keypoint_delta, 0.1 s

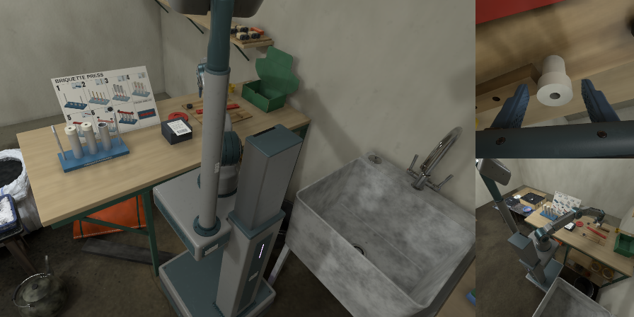R -101 801 1508, -11 94 34, -95 0 -31, 62. Base. Camera 866, 7 65 76, 99 -11 0

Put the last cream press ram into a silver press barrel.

R500500500462500488538500513 B500500500
